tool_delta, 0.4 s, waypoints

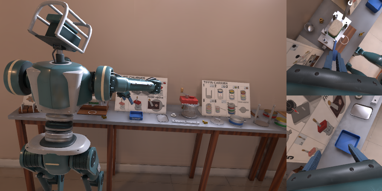R -73 565 1373, 41 85 33, 64 -1 -77, 88. L -453 494 1394, 31 94 14, 41 0 -91, 13. Base. Camera 690, 3 35 94, 100 -8 0

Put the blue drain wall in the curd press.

R500500500500500500500 L588524536487500538495 B500500500
